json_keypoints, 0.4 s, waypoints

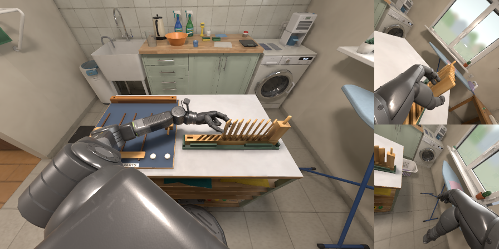R 316 -439 1193, 0 0 -100, 100 0 0, 96, tips 15 -12 123, 21 106 124, 4 106 125, -13 107 122, -28 104 102. L 453 124 978, -16 -98 -13, -99 16 1, 39, tips 15 -20 125, 24 -74 126, 6 -73 126, -10 -42 58, -22 -41 53. Base. Head 36 48. Camera 64 45 1412, 53 39 -75, 59 -81 -1
{"right": {"points": [316.4, -439.6, 1313.0, 258.4, -439.4, 1193.0, 374.4, -439.4, 1193.0], "thumb": [15.0, -12.1, 123.1], "index": [21.1, 105.7, 124.2], "middle": [4.0, 106.3, 125.3], "ring": [-12.5, 106.7, 121.6], "little": [-28.1, 104.4, 102.2]}, "left": {"points": [472.0, 241.8, 993.5, 423.8, 129.1, 978.5, 481.6, 119.6, 978.1], "thumb": [15.4, -20.0, 124.7], "index": [24.4, -73.7, 125.5], "middle": [6.2, -73.4, 125.9], "ring": [-9.9, -41.6, 58.5], "little": [-22.0, -40.8, 53.0]}, "base": [0.0, 0.0, 0.000], "head": [0.627, 0.837]}

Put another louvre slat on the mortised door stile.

{"right": {"points": [316.3, -439.2, 1313.1, 258.4, -439.1, 1193.0, 374.4, -439.1, 1193.1], "thumb": [14.9, -12.0, 123.1]}, "left": {"points": [484.4, 367.3, 1043.2, 449.1, 256.9, 1000.2, 508.3, 255.5, 996.3], "thumb": [15.5, -19.7, 124.7], "index": [23.5, -74.0, 125.5], "middle": [6.1, -74.1, 125.9], "ring": [-9.8, -41.3, 64.8], "little": [-21.3, -39.5, 58.5]}, "base": [0.1, 0.0, 0.000], "head": [0.629, 0.837]}
